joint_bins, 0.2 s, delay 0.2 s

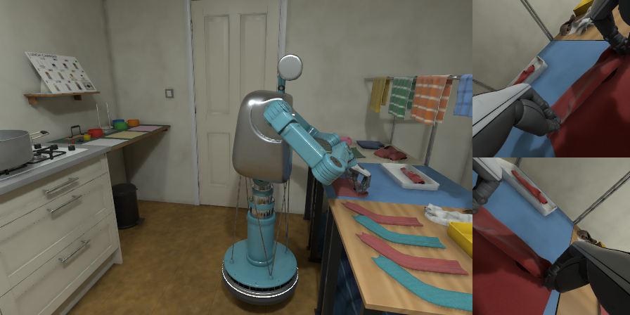R joints 55 32 -74 113 17 -86 75, 479 -101 812, 0 0 -100, 100 -2 0, 0, tips 14 40 125, 18 50 125, 4 48 125. L joints 52 30 -72 113 16 -85 72, 475 89 807, 0 0 -100, -100 2 0, 0, tips 11 -39 125, 20 -44 123, 3 -48 126. Torso joints 279. Base. Camera 102 -1347 1322, -18 94 -29, 98 18 0

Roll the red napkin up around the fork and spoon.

125 129 126 130 124 128 130 0 128 128 128 128 128 128 128 128 128 126 128 127 129 126 128 129 2 128 128 128 128 128 128 128 128 128 128 128 128 128
